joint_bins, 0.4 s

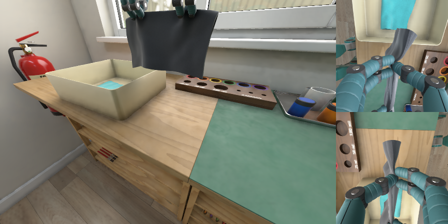R joints 113 9 -64 50 93 -102 -115, 477 127 251, 0 0 -100, -100 -1 0, 0, tips 0 -1 140, 12 13 144, -12 14 145. L joints 111 71 -87 95 -69 91 45, 478 251 252, 0 0 -100, 100 -1 0, 0, tips 0 9 142, 12 -4 145, -12 -5 144. Torso joints 480. Base. Head 25 35. Camera 189 37 211, 74 35 -57, 42 -91 0

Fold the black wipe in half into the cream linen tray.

128 128 128 128 128 128 127 0 128 128 128 128 128 128 128 128 128 128 127 128 127 128 128 128 0 128 128 128 128 128 128 128 128 128 128 130 182 128 128 128
